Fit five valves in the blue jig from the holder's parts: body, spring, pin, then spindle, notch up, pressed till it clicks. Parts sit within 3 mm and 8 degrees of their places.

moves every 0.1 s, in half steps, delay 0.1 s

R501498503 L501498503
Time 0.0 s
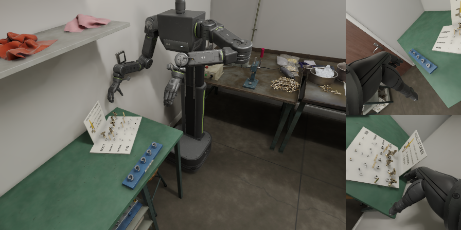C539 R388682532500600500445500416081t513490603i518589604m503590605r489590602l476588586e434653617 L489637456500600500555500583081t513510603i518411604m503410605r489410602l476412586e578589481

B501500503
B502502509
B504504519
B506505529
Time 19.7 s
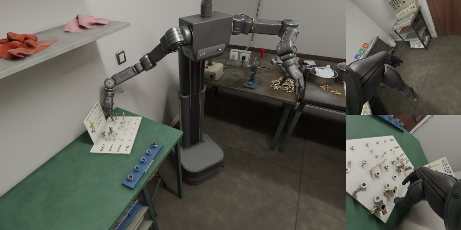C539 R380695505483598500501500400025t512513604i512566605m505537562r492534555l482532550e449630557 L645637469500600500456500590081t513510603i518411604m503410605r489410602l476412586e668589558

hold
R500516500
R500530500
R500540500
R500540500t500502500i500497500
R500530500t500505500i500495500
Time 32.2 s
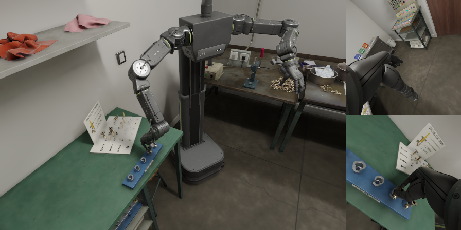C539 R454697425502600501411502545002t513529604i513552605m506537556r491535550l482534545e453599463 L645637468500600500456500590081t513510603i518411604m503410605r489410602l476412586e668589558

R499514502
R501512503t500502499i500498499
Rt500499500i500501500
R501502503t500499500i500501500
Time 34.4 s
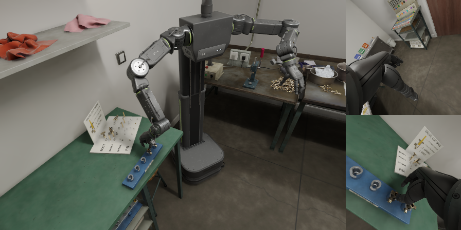C539 R450693428494600493410497544012t512522604i513557605m505537562r492534555l482533550e447596467 L645637468500600500456500590081t513510603i518411604m503410605r489410602l476412586e668589558

R455498546486496504500e439518571
R453502538486496504500e447524569
R454502536486496504500e452518567
R455504534486496504500e458516566
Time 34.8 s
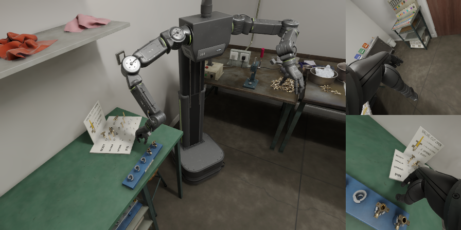C539 R443693435492598485409499542013t512522604i513557605m505537562r492534555l482533550e438599478 L644637468500600500456500590081t513510603i518411604m503410605r489410602l476412586e668589558

R456506537487496502500e463518564
R456508541487498502500e466522568
R456508544488498505500e468524572
R455508546488500505500e471526575
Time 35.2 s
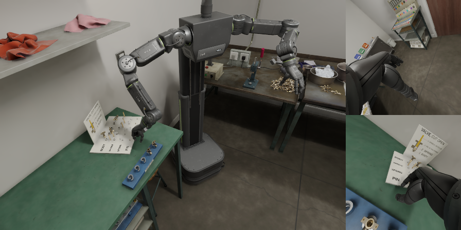C539 R436695441491597478408500540013t513522604i513557605m505537562r492534555l482533550e432602488 L645637468500600500456500590081t513510603i518411604m503410605r489410602l476412586e668589558

R445512556485500505500e471526587
R429518575484500504500e468522608
R415520596482502503500e467516629
R407516610483504502500e472512645
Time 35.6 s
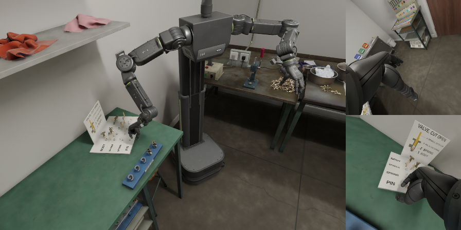C539 R427698451489595470408502539013t513522604i513557605m505537562r492534555l482533550e428606503 L645637468500600500456500590081t513510603i518411604m503410605r489410602l476412586e668589558

R406508619486506501500e484514661
R409500623488508500500e496514671
R414492626492508498500e512514675
R418486626497508494500e534522681
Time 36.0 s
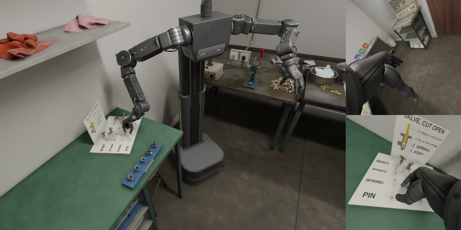C539 R414699467489593465409505542013t513522604i513557605m505537562r492534555l482533550e426608529 L644637468500600500456500590081t513510603i518411604m503410605r489410602l476412586e668589558

R424480629499506497500e558532681
R425478630498506503500e577536671
R429480632497504510500e588534652
R431486633497504512500e590530628
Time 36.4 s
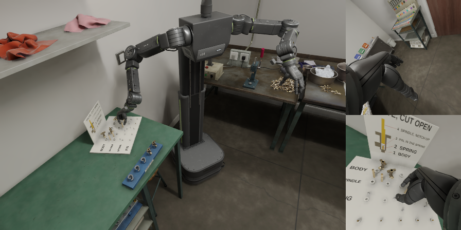C539 R401696489489593464411507545013t513522604i513557605m505537562r492534555l482533550e436612556 L645637468500600500456500590081t513510603i518411604m503410605r489410602l476412586e668589558

R433496630496502514500e592530606
R435510624497500512500e582528582
R445524607498500511500e561524554
R462538578498500508500e541524526
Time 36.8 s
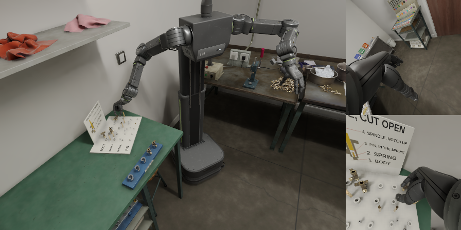C539 R391696506484591463411502545013t513522604i513557605m505537562r492534555l482533550e448616570 L645637469500600500456500590081t513510603i518411604m503410605r489410602l476412586e668589558

R479538545
R490526522
hold
hold
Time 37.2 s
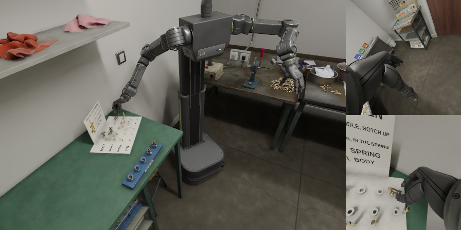C539 R387701514481591462411500545013t513522604i513557605m505537562r492534555l482533550e451619571 L645637469500600500456500590081t513510603i518411604m503410605r489410602l476412586e668589558

hold
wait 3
R498502499
hold
hold
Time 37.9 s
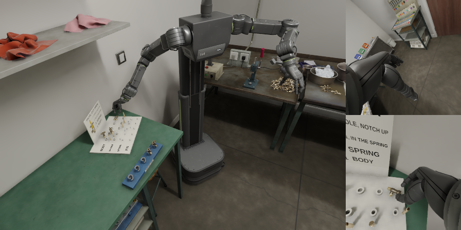C539 R387701514481591462411500545013t513522604i513557605m505537562r492534555l482533550e451619571 L645637469500600500456500590081t513510603i518411604m503410605r489410602l476412586e668589558

hold
hold
R494512503
R488524505500502500500
R488530505
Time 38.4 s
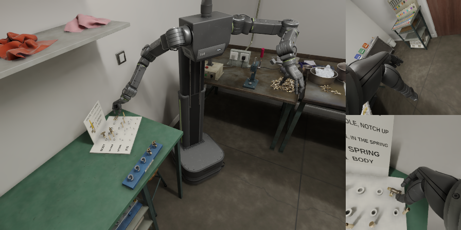C539 R387702514481591462411500545013t513522604i513557605m505537562r492534555l482533550e451620570 L645637469500600500456500590081t513510603i518411604m503410605r489410602l476412586e668589558

R491530504
R495528504
R496526502
R499518502
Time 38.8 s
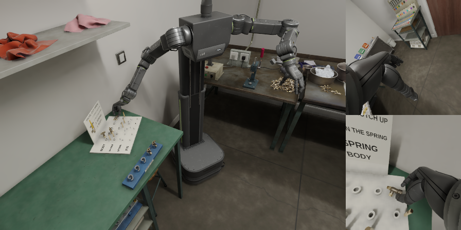C539 R385707515481591462411500546013t513522604i513557605m505537562r492534555l482533550e452623568 L645637469500600500456500590081t513510603i518411604m503410605r489410602l476412586e668589558

hold
hold
Rt500502500i499498500
Rt500504500i500496500
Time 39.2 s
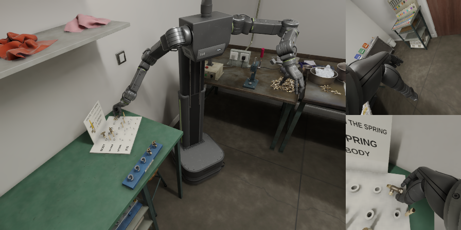C539 R385709515481591462411500546011t513523604i513557605m505537562r492534555l482533550e452624567 L645637469500600500456500590081t513510603i518411604m503410605r489410602l476412586e668589558

Rt500504500
Rt500504500i500496500
Rt500504500i500496500
Ri500496500
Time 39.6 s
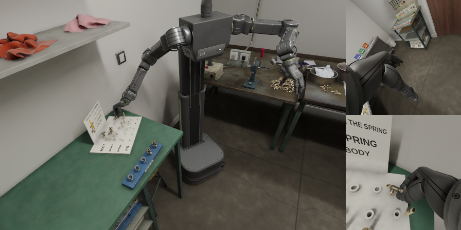C539 R385709515481591462411500546006t513527604i513553605m505537562r492534555l482533550e452624567 L645637469500600500456500590081t513510603i518411604m503410605r489410602l476412586e668589558

Rt500502500i500495500
Rt500503499i500497499
Rt501506498i501495498m500500498r500500498l501500498
Rm500500497
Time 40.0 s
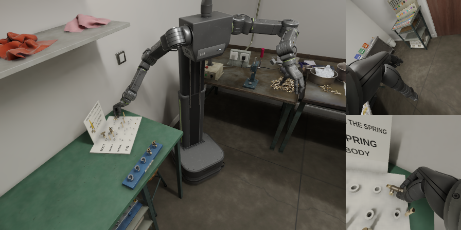C539 R385709515481591462411500546004t513528604i513551605m505537561r492534555l482533549e452624567 L645637469500600500456500590081t513510603i518411604m503410605r489410602l476412586e668589558

Rt500507498i501493498r500500497
Rm500500497l500500498
Rr500500498l500500498
Rm500500497r500500498
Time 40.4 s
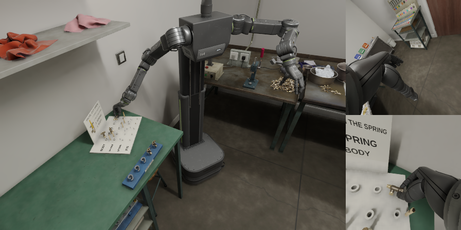C539 R385709515481591462411500546004t512528604i513551605m505537558r492534552l482533547e452624567 L645637469500600500456500590081t513510603i518411604m503410605r489410602l476412586e668589558

hold
Rt501506499r500501498l500501499
hold
hold
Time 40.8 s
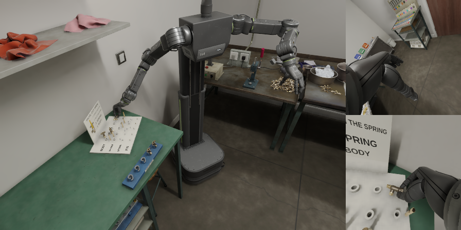C539 R385709515481591462411500546004t513528605i513551605m505537556r492535550l482534546e452624567 L645637469500600500456500590081t513510603i518411604m503410605r489410602l476412586e668589558

R500492500
R500486500
R499478502
R499476502t501505499i501496499
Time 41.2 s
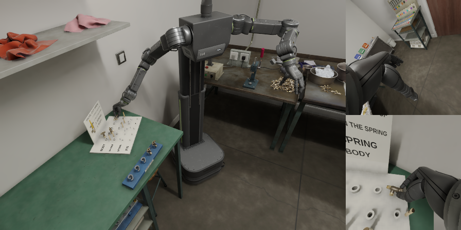C539 R385707514481591462411500546003t513528605i513550605m505537556r492535550l482534545e452623568 L645637469500600500456500590081t513510603i518411604m503410605r489410602l476412586e668589558

hold
R500490500
Rm500500501r500500501
hold
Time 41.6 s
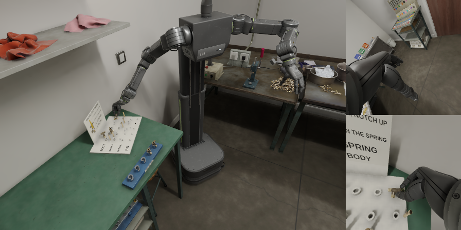C539 R385705515481591462411500546003t513528605i514551605m505537557r492535550l482534545e451622569 L645637469500600500456500590081t513510603i518411604m503410605r489410602l476412586e668589558

hold
R499488497
R497478494
R496468491e502494508
R495466488e502494508
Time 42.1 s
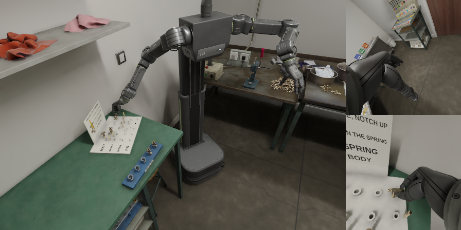C539 R385703514481591463411500546003t513528605i514551605m505537557r492535551l482534545e451621569 L645637469500600500456500590081t513510603i518411604m503410605r489410602l476412586e668589558

R495466488
R494468490
R495476493
hold
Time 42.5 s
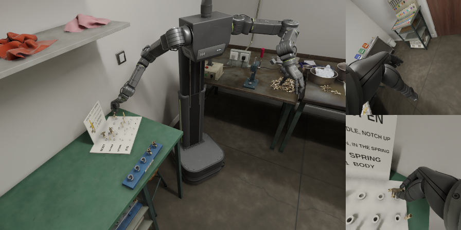C539 R384698512481591463411500546003t513528605i514551605m505537557r492535551l482534545e451620570 L645637469500600500456500590081t513510603i518411604m503410605r489410602l476412586e668589558

hold
hold
hold
R505482491503496499500t500506498i500495499
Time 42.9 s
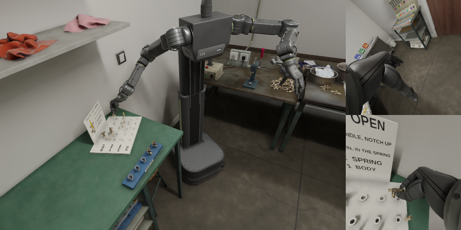C539 R384697512481591463411500546003t513528605i514551605m505537557r492535551l482534545e451619570 L645637469500600500456500590081t513510603i518411604m503410605r489410602l476412586e668589558

R511466476504494498500t501507498i500494499m500500499r500500499e495488504
R527460444510486494500e498506492
R541466413515478490500t501506498i501493498e502532473
R553480387521472487500e503556451
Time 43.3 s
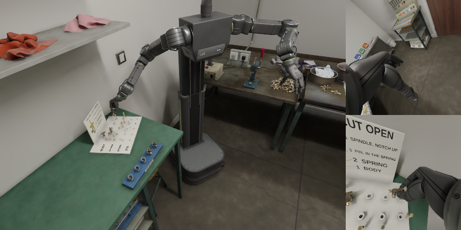C539 R388692503487593467408501539003t513529604i513551606m505537556r492535550l482534545e450620569 L645637469500600500456500590081t513510603i518411604m503410605r489410602l476412586e668589558

R558490372524468486500e505574431
R561502366524466486500e498572416
R563506363526464487500
R563508366525464489500e464530398
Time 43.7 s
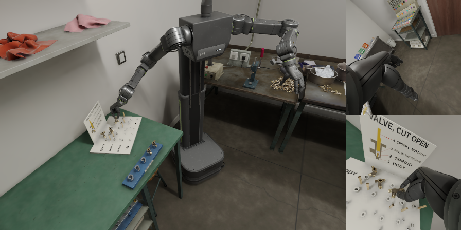C539 R397692485497597477403503524003t513529604i513550606m505537556r492535550l482534545e450630558 L645637468500600500456500590081t513510603i518411604m503410605r489410602l476412586e668589558

R565508367527464490500e450508390
R568504369527466493500e450502382
R573500369529466494500e444486369
R578494367530468496500e417436347
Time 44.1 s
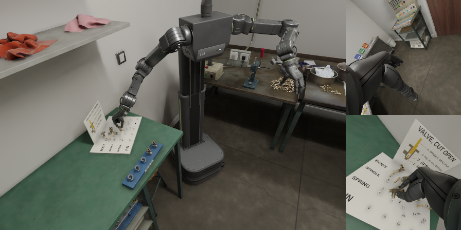C539 R409693461506600494400506504003t513529604i513551606m505537556r492535550l482534545e442631540 L645637468500600500456500590081t513510603i518411604m503410605r489410602l476412586e668589558

R581490371532468497500e410394319
R582486377534470501500e426372296
R581484387534472501500e464382293
R569480404530478504500e497404316
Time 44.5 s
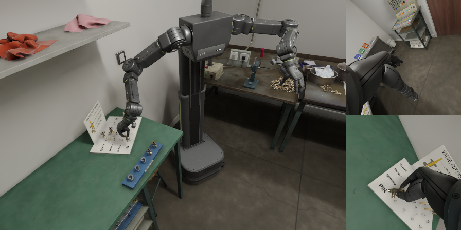C539 R422693444506599511401507489003t513529604i513551606m505537556r492535550l482534545e430616510 L644637468500600500456500590081t513510603i518411604m503410605r489410602l476412586e668589558

R555478421525482505500e518428351
R545478434520486505500e530446376
R539480440519488504500e537458395
R537484443516488504500e543466400
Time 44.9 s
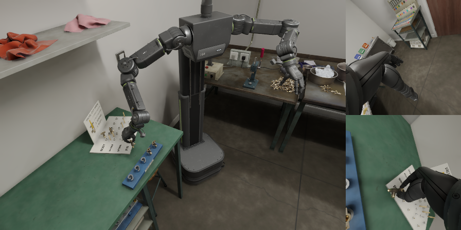C539 R431691432501597524402506481003t513529604i513551606m505537556r492535550l482534545e434606488 L645637468500600500456500590081t513510603i518411604m503410605r489410602l476412586e668589558

R536486445516488504500e548474412
R536488445515488506500e553476415
R541488445518488505500e563482414
R553492436520488509500t500505499i501494498e586486406
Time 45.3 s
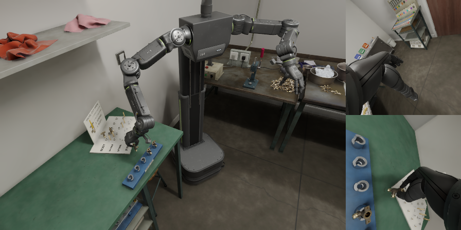C539 R437690423498594533403506475003t513529604i513551606m505537556r492535550l482534545e441603475 L644637468500600500456500590081t513510603i518411604m503410605r489410602l476412586e668589558

R562492427523486513500i501495498e613492396
R559498430519488515500i501494498e622500404
R545508445513490514500t500507498e609510427
R526510467507494511500
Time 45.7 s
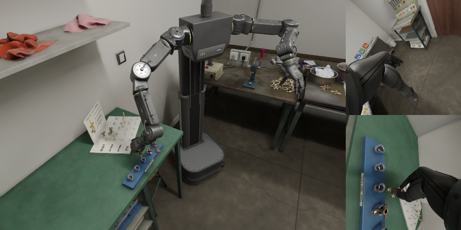C539 R445691413490589543405503470003t513528605i513550605m505537556r492535550l482534545e458602460 L645637468500600500456500590081t513510603i518411604m503410605r489410602l476412586e668589558

R513508485t500506499i501495499
Rt500504499i501496499
hold
Rm500500501
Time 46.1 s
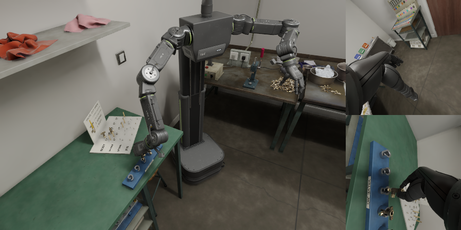C539 R447692411487588545405501469003t513528605i514551606m505537556r492535550l482534545e463604458 L644637468500600500456500590081t513510603i518411604m503410605r489410602l476412586e668589558

Rt500505498r500500501
hold
hold
R500498504
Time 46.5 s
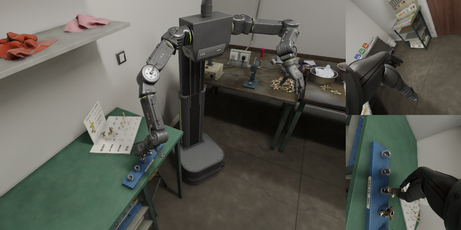C539 R447692411487588545405501469003t513528604i514551606m505537557r492535551l482534545e463604458 L645637468500600500456500590081t513510603i518411604m503410605r489410602l476412586e668589558

R501496505
R501496505
hold
hold
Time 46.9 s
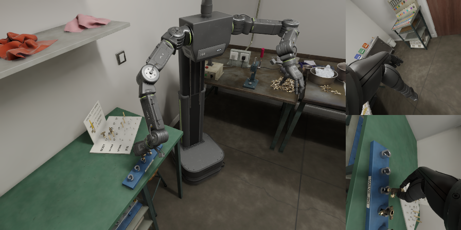C539 R447692412487588545405501469003t513528604i514551606m505537557r492535551l482534545e463604458 L645637468500600500456500590081t513510603i518411604m503410605r489410602l476412586e668589558

hold
R500502504
R500506504
R500510504502500501500
R501512503
R501514503
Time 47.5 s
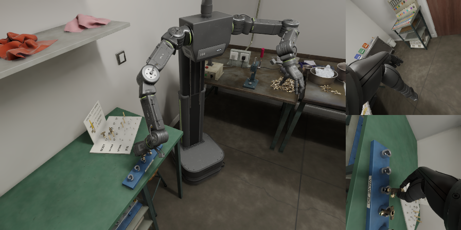C539 R447693412486588545405501469003t513528604i514551606m505537557r492535551l482534545e464605458 L645637468500600500456500590081t513510603i518411604m503410605r489410602l476412586e668589558

R499514502502500501500e526512492
R499514502
R502512501
R501508503
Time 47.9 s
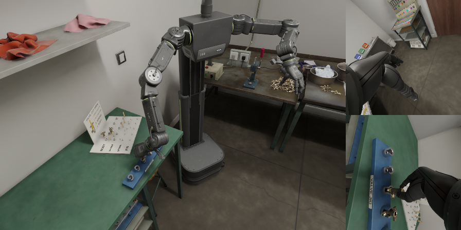C539 R447695412486588546405501469003t513528604i514551606m505537557r492535551l482534545e467607457 L645637468500600500456500590081t513510603i518411604m503410605r489410602l476412586e668589558

R501506503
hold
hold
hold
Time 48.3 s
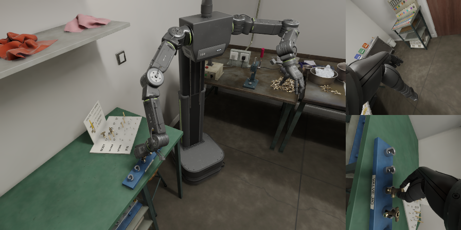C539 R447697412486588546405501469003t513529604i514551606m505537557r492535551l482534545e468608457 L645637468500600500456500590081t513510603i518411604m503410605r489410602l476412586e668589558

Rt501504499i500495498
hold
Rt501502500i500497499
Rt500501500i501500500
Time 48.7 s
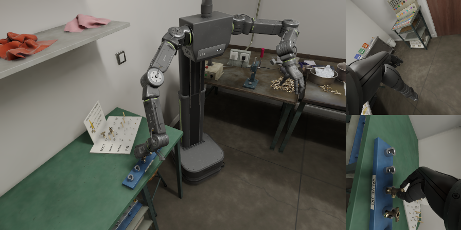C539 R447697412486588546405501469003t513528604i513551605m505537557r492535551l482534545e468608457 L645637468500600500456500590081t513510603i518411604m503410605r489410602l476412586e668589558

Rt500499500i501501501
Ri500502500
Rt500498500i500502500
Rt500497500i500503500
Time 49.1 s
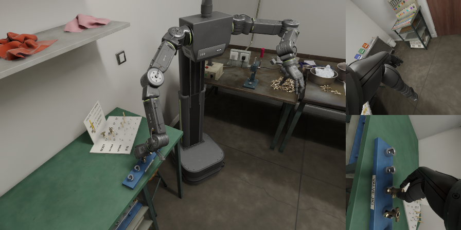C539 R447697412486588546405501469005t513527604i514553606m505537557r492535551l482534545e468608457 L645637468500600500456500590081t513510603i518411604m503410605r489410602l476412586e668589558

Rt500494500i500506500m500500502r500500502l500500501
Ri499505500m500499503l500499502
Rt500496500m500499503l500499503
Rm500499503r500500502
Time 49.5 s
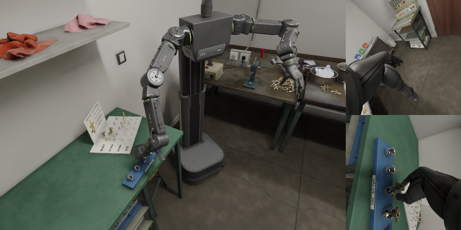C539 R447697412486588546405501469014t513521604i513559606m505536560r492535553l482533548e468608457 L645637468500600500456500590081t513510603i518411604m503410605r489410602l476412586e668589558

Rm500500502l501499502
Rt500499500r500500502l500500501
Rl500500501
Rr500499501
Rm500500501
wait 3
R501496503
R501494503
R501488503
R499484502
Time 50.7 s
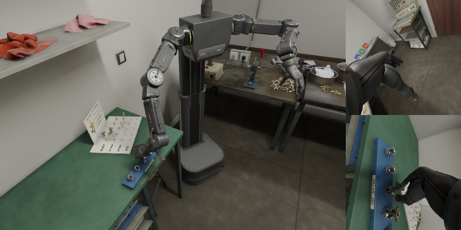C539 R447696412486588546405501469015t513520604i513559606m505536562r492534555l482533550e468607457 L645637468500600500456500590081t513510603i518411604m503410605r489410602l476412586e668589558

R499480502
R501480503
R500482504
R500486504
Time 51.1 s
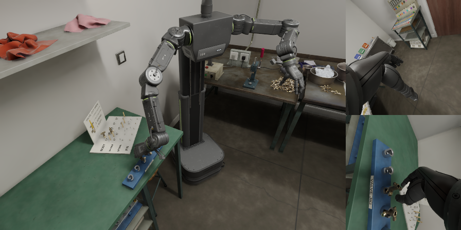C539 R447694412486588546405501469015t513520604i513559606m505536562r492534555l482533550e466605457 L645637468500600500456500590081t513510603i518411604m503410605r489410602l476412586e668589558

hold
hold
hold
hold
